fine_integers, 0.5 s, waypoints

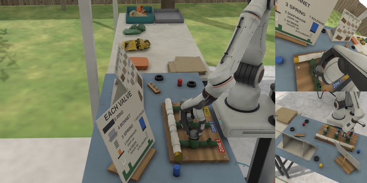R 340 229 952, -15 14 -98, 70 -68 -20, 26, tips 21 42 176, 33 89 178, 9 89 178, -14 61 80, -31 60 72. Base. Camera 561 1189 1723, 2 -86 -51, -100 -2 -1
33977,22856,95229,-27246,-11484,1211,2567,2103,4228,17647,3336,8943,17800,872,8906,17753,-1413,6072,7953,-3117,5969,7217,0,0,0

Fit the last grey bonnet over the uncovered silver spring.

33952,22864,94864,-27974,-11809,667,1073,2204,5187,17444,3232,8362,17633,873,8599,17658,-1429,6083,7947,-3050,5942,7214,4,2,1
